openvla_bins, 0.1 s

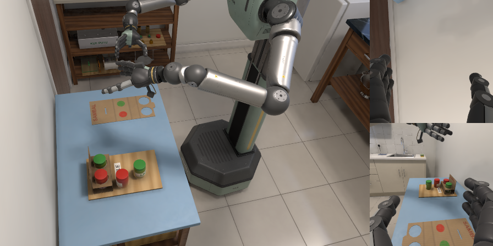R -246 -323 1484, 12 81 -58, -97 -3 -25, 108, tips 0 -64 145, 23 62 146, 0 62 146, -23 62 146. L -255 -160 1170, -95 4 31, -21 65 -73, 126, tips 0 76 145, 23 -74 147, 0 -74 147, -23 -74 147. Base. Camera 2007, 9 -65 -75

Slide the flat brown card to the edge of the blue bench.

128 133 136 136 128 125 217 128 128 128 128 128 128 128 128 128 128 128 128 119 119 143 165 127 115 255 128 128 128 128 128 128 128 128 128 128 128 128 128 128 128
